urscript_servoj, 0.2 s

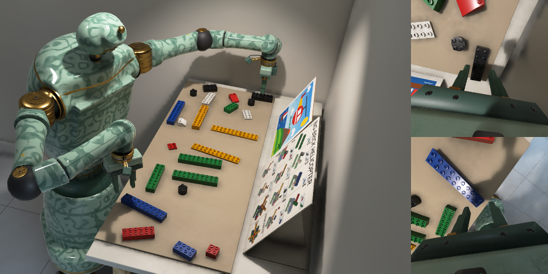R joints 100 50 -74 127 -133 126 58, 442 -194 82, 1 0 -100, -43 -90 0, 43. L joints 110 78 -90 58 127 -114 40, 483 665 68, 0 0 -100, -38 92 -1, 43. Torso joints 169. Base. Camera 1185 -954 1084, -41 68 -60, 82 56 7
servoj([1.7438, 0.8734, -1.2972, 2.2238, -2.3130, 2.1931, 1.0184]) # right
rq_move(154) # right
servoj([1.9258, 1.3554, -1.5629, 1.0093, 2.2090, -1.9896, 0.7029]) # left
rq_move(154) # left
set_torso([0.169])
set_base([0.000, 0.000, 0.0000])

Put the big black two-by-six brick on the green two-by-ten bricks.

servoj([1.9238, 1.3509, -1.5631, 1.0055, 2.2066, -1.9855, 0.7014]) # left
set_base([0.000, 0.000, -0.0003])
